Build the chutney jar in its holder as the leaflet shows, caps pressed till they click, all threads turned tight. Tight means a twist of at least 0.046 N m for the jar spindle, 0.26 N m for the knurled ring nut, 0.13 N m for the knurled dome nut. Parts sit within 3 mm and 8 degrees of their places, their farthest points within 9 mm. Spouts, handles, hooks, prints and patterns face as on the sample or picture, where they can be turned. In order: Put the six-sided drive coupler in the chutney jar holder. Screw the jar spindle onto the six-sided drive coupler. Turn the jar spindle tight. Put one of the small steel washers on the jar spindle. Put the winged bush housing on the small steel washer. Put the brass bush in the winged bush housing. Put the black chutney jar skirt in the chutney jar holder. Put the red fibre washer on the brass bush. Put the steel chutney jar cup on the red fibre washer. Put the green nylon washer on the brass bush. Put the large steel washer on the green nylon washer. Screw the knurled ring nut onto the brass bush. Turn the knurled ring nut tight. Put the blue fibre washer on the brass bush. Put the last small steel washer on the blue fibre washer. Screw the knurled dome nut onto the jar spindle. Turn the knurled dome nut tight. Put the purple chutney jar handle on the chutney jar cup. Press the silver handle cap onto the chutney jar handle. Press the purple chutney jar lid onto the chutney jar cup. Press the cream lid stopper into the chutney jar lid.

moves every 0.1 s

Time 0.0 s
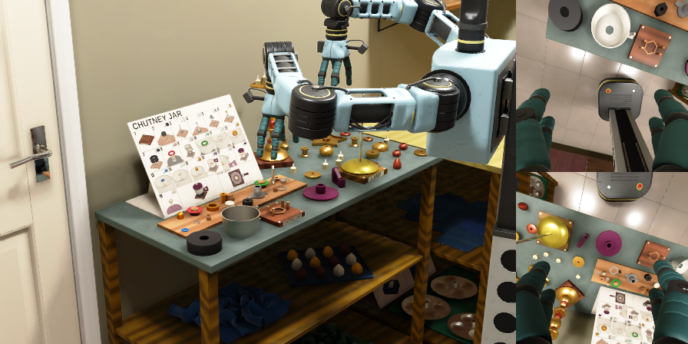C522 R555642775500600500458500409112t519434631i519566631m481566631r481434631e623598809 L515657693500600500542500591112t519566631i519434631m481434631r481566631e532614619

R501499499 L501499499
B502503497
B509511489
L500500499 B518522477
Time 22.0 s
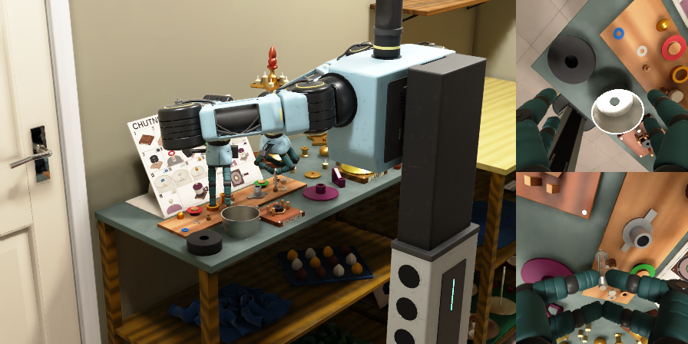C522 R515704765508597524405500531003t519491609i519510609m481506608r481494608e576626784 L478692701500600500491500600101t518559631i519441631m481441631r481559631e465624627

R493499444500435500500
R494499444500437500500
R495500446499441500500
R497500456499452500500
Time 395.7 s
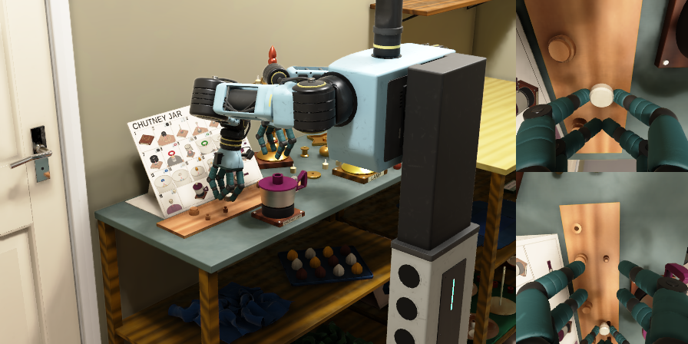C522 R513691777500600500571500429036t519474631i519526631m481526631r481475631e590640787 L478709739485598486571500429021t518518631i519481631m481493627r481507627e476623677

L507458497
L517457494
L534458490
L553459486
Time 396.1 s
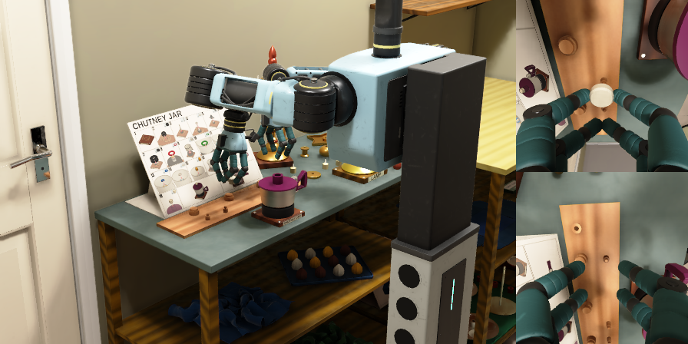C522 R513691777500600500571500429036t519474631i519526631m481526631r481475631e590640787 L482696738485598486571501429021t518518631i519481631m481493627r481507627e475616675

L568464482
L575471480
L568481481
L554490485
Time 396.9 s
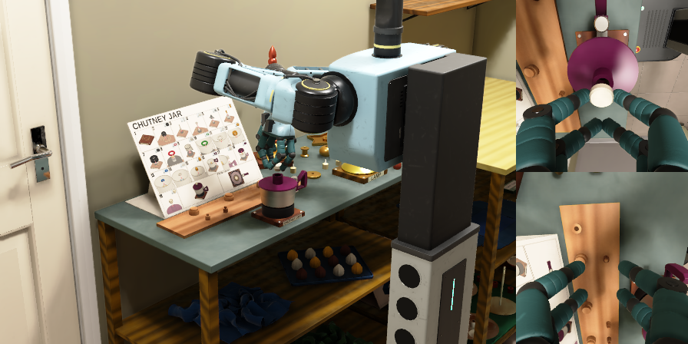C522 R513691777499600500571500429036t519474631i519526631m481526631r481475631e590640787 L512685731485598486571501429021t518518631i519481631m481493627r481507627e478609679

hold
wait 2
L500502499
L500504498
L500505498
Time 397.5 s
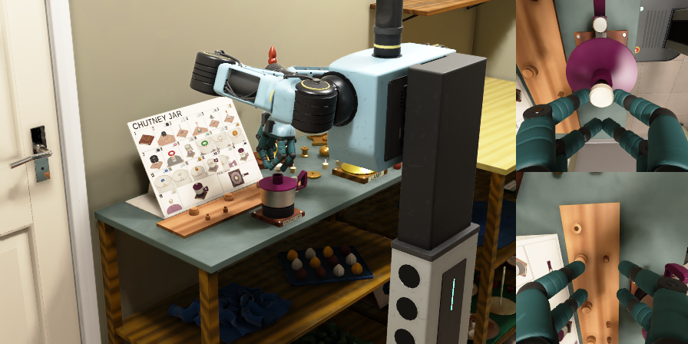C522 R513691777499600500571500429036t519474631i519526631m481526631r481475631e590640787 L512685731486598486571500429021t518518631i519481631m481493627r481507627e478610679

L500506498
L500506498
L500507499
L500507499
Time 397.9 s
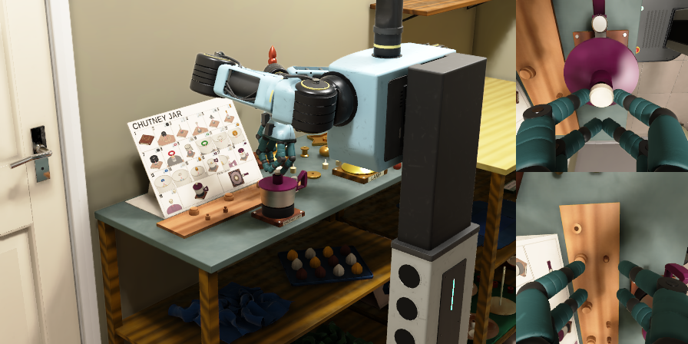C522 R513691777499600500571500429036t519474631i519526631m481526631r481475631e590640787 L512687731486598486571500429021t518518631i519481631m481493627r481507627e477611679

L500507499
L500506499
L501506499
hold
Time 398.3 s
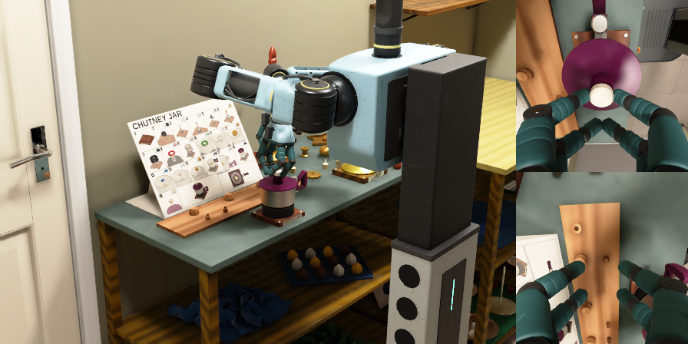C522 R513691777499600500571500429036t519474631i519526631m481526631r481475631e590640787 L512689731486598486571500429021t518518631i519481631m481493627r481507627e478612679

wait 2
Lt500493497i500512496r500499499
Lt500498499i500504499m500501500r500499500
L500500499t500501500i500499500m500499500r500501500
Lt500503500i500497500m500497500r500503500
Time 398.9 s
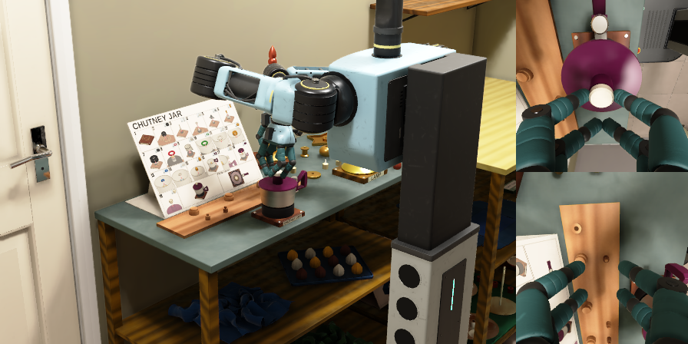C522 R513691777499600500571500429036t519474631i519526631m481526631r481475631e590640787 L512690731486598486571500429024t518519631i519479631m481493627r481508627e478612679

Lt500505500i500495500m500495500r500505500
Lt500507500i500493500m500487502r500512502
Lt500504500i500496500m500486503r500513503
Li500499500m500488503r500511503
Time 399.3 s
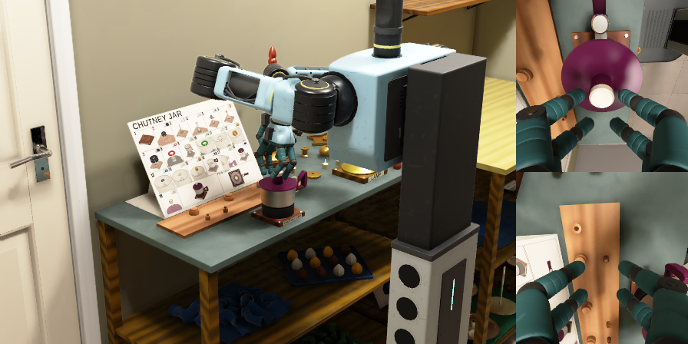C522 R513691777499600500571500429036t519474631i519526631m481526631r481475631e590640787 L512690731486598486571500429036t518525631i519474631m481481629r481519629e478612679

L501498499i500501500r500507502
L501495499m500496501r500504501
L501491499i500501500
L500487499
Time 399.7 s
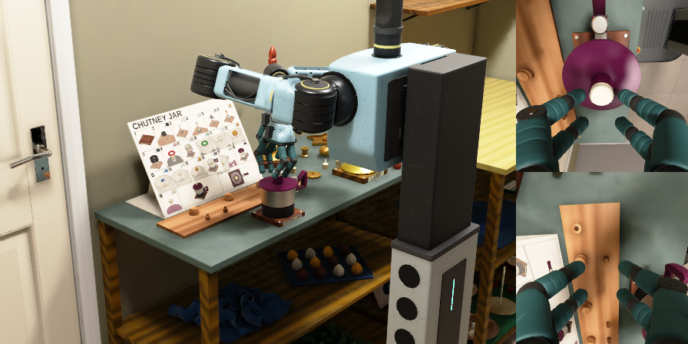C522 R513691777499600500571500429036t519474631i519526631m481526631r481475631e590640787 L512688731486598486571500429035t518525631i519474631m481476631r481524631e478612679

L500485499t500496500i500505500m500504500r500496500
L500488499
Lt500496500i500505500r500496500
Lt500496500i500505500m500504500r500496500
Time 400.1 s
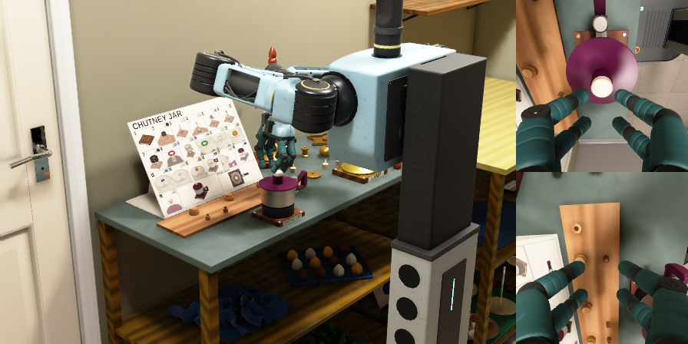C522 R513691777499600500571500429036t519474631i519526631m481526631r481475631e590640787 L512685731486598486571500429026t518521631i519479631m481480631r481520631e477610679

Lt500496500i500505500m500504500r500496500
Lt500496500i500505500r500496500
Lt500496500i500505500m500504500r500496500
Lt500496500i500505500m500504500r500496500
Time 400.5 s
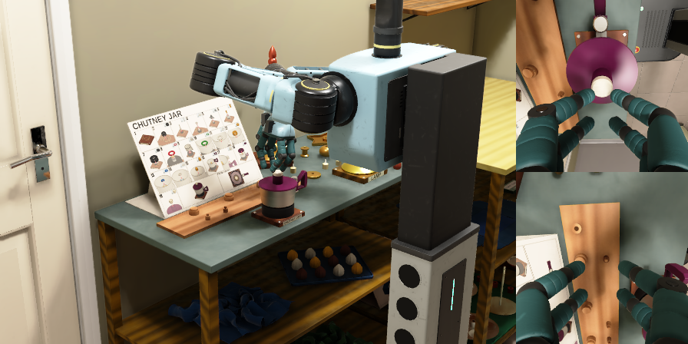C522 R513691777499600500571500429036t519474631i519526631m481526631r481475631e590640787 L512685731486598486571500429015t518516631i519485631m481484631r481516631e477610679

Lt500496500i500505500r500496500
Lt500496500i500505500m500504500r500496500
Lt500496500i500505500m500504500r500496500
Lt500496500i500505500r500496500
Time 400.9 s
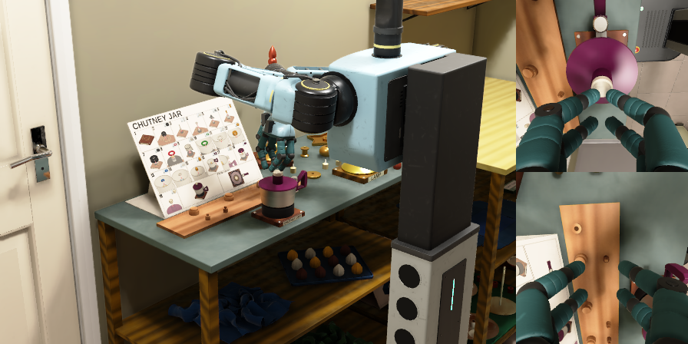C522 R513691777499600500571500429036t519474631i519526631m481526631r481475631e590640787 L512685731486598486571500429004t518511631i519491631m481488631r481511631e477610679

Lt500496500i500505500m500504500r500496500
Lt500496500i500504500m500504500r500496500
Lt500496500i500503500r500496500
Lt500496500m500504500r500496500
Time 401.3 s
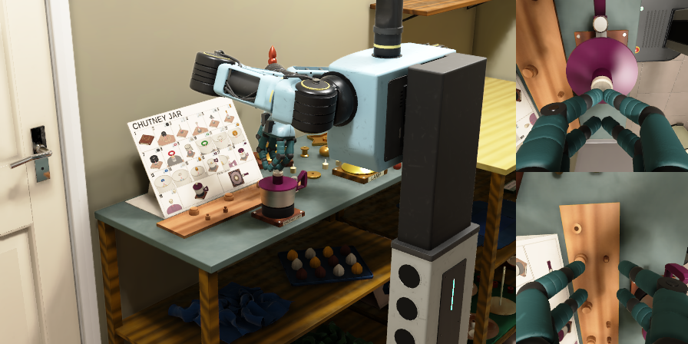C522 R513691777499600500571500429036t519474631i519526631m481526631r481475631e590640787 L512685731486598486571500429000t518507631i519493632m481492631r481507631e477610679

L501500499m500504500
L501501499t500497499i500506498m500503499r500496499
L501503499t500496498i500508497m500505498r500495498
L500505499r500494498
L500507499
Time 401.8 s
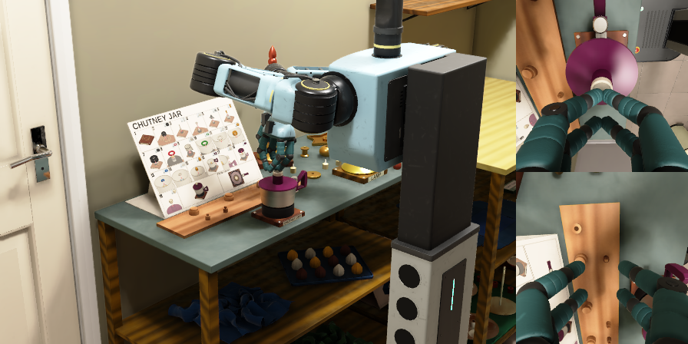C522 R513691777499600500571500429036t519474631i519526631m481526631r481475631e590640787 L512686731486598486571500429000t518507631i519494632m481493631r481506631e478610679

L500509499r500495498
L500511498t500491496i500513494m500511495r500489494
L500512498t500487494i500520490m500518491r500482490
L500513498t500486494i500520489m500519490r500481490
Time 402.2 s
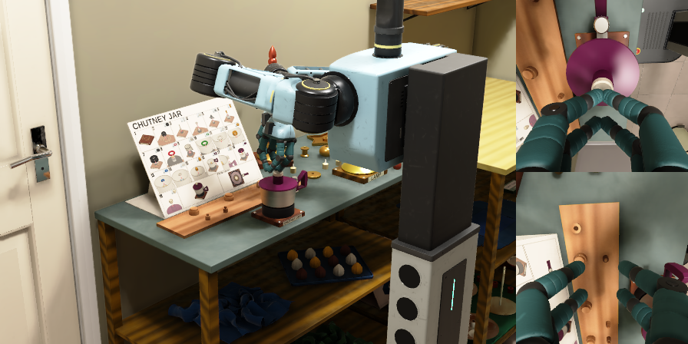C522 R514691777499600500571500429036t519474631i519526631m481526631r481475631e590640787 L512686731486598487571501429000t518506631i519495631m481494631r481505631e477610679

Lt500487494i500520489r500482490
L500513498
hold
hold
L500507498e504499505
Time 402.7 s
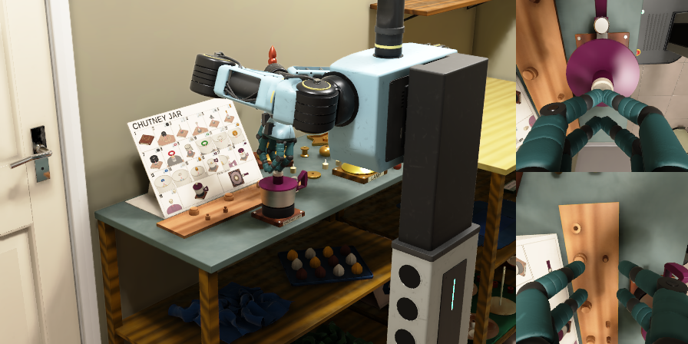C522 R514691777499600500571500429036t519474631i519526631m481526631r481475631e589640787 L512686731486598488571501429000t518505630i519495630m481494631r481505631e477611678

L500502498
L500498499
L501495498
L501495498
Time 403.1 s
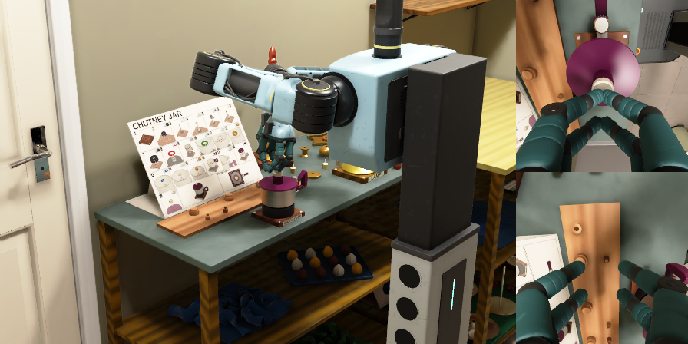C522 R513692777500600500571500429036t519474631i519526631m481526631r481475631e590640787 L512686731486598486571500429000t518506631i519495631m481494631r481505631e477609679

L501494498i500519490m500518490r500483490
L501491498500500501500t501497498i500509495m500508495r500493495
L501486499t500514501i500488500m500488500r500513500
L501476500t500523501i500474501m500475501r500526501
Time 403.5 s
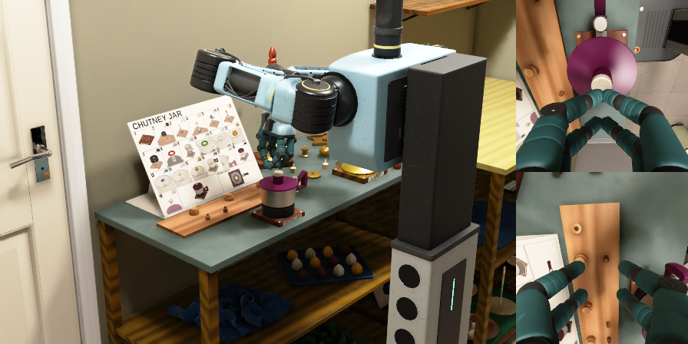C522 R513691777499600500571500429036t519474631i519526631m481526631r481475631e590640787 L512683731485598486571501429000t519509631i519494630m481493630r481507630e478608679

L503466502t500524500i500473500m500474501r500526501
L509457508i500481500
L516452514
L522452520t500503500
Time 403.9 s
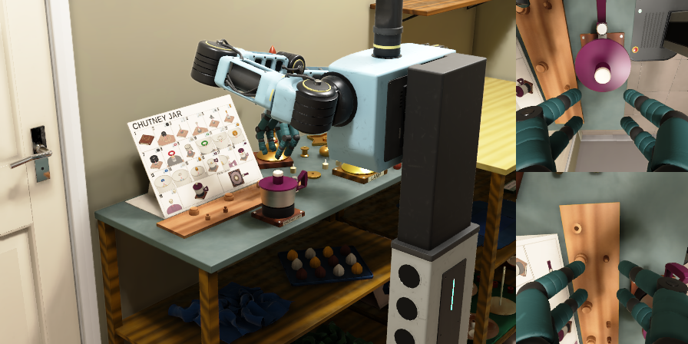C522 R513691777500600500571500429036t519474631i519526631m481526631r481475631e590640787 L514671733485598486571501429047t518532631i519469631m481468631r481531631e479603679

L526455523
L523464521i500499500
L518474516
L511486508
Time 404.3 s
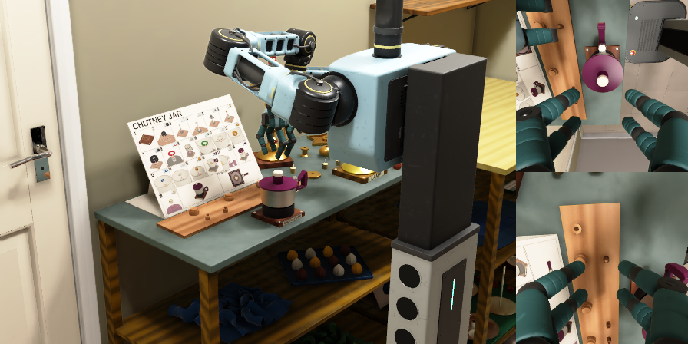C522 R514691777499600500571500429036t519474631i519526631m481526631r481475631e590640787 L521659740485598486571501429050t518533631i519467631m481467631r481533631e486598685

L505493503
hold
hold
hold
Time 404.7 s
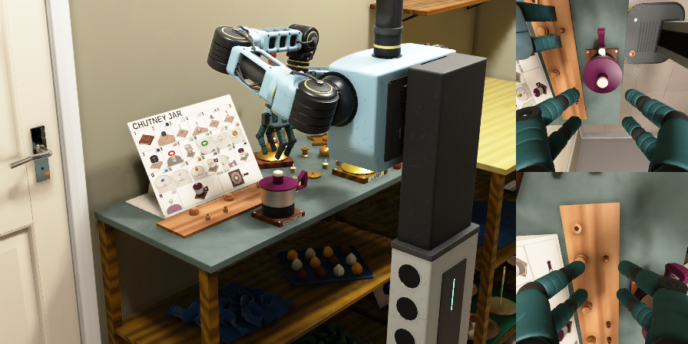C522 R513691777499600500571500429036t519474631i519526631m481526631r481475631e590640787 L522657742485598486571501429050t518533631i519467631m481467631r481533631e487598686

hold
hold
hold
hold
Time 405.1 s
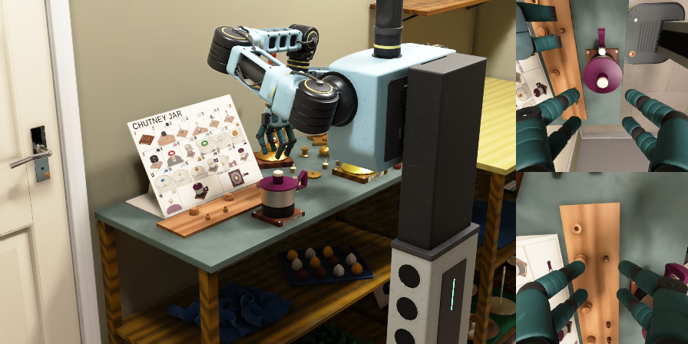C522 R513691777499600500571500429036t519474631i519526631m481526631r481475631e590640787 L522657742485598486571501429050t518533631i519467631m481467631r481533631e487598686

hold
hold
hold
hold
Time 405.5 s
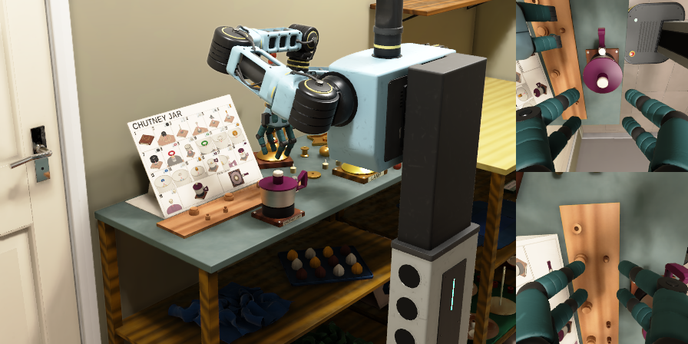C522 R513691777499600500571500429036t519474631i519526631m481526631r481475631e590640787 L522657742485598486571501429050t518533631i519467631m481467631r481533631e487598686

done
